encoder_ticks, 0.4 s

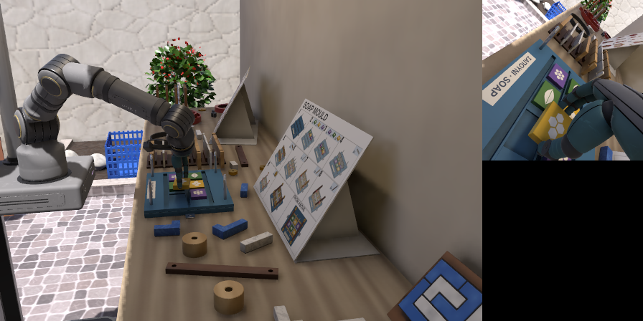R joints 60 48 36 74 8 79 -115, 456 -196 68, 0 0 -100, 15 99 0, 49, tips 13 8 105, 17 69 105, 3 70 105. Torso joints 533. Base. Camera 420 -1305 490, 17 93 -32, 98 -18 0
2732,2594,2457,2888,2142,2952,745,49,13,8,105,17,69,105,3,70,105,533,0,0,2048

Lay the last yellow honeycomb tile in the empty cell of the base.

2727,2635,2451,2854,2097,3001,663,34,14,28,102,17,54,103,3,62,104,533,0,0,2048
